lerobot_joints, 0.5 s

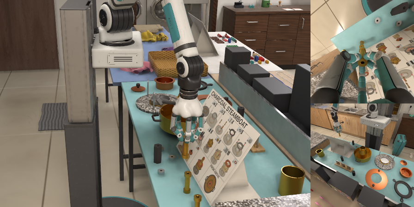R joints 61 38 112 0 30 -75, 300 -425 220, 0 0 -100, 97 26 0, 19, tips 0 -17 146, 18 -6 147, 11 14 147, -11 13 147, -16 -5 147. Torso joints 860. Base. Camera 104 -1597 847, 7 92 -39, 100 -7 2
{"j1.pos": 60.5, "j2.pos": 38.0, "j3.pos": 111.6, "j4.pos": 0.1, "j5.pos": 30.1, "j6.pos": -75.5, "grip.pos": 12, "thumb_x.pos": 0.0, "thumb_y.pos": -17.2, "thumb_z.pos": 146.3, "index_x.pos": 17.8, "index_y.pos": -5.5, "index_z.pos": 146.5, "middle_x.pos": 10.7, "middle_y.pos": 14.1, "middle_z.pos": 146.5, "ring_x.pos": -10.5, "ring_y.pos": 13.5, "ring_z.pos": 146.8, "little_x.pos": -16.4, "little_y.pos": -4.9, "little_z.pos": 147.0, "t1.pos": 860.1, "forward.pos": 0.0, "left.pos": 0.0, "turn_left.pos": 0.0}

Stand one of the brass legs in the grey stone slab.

{"j1.pos": 46.2, "j2.pos": 23.5, "j3.pos": 119.5, "j4.pos": -0.1, "j5.pos": 37.2, "j6.pos": -55.7, "grip.pos": 3, "thumb_x.pos": 0.0, "thumb_y.pos": -4.7, "thumb_z.pos": 139.2, "index_x.pos": -0.5, "index_y.pos": 0.2, "index_z.pos": 135.1, "middle_x.pos": -0.6, "middle_y.pos": -0.6, "middle_z.pos": 135.8, "ring_x.pos": 2.3, "ring_y.pos": -0.7, "ring_z.pos": 135.7, "little_x.pos": 3.7, "little_y.pos": -1.3, "little_z.pos": 136.0, "t1.pos": 860.2, "forward.pos": -0.1, "left.pos": 0.1, "turn_left.pos": 0.0}
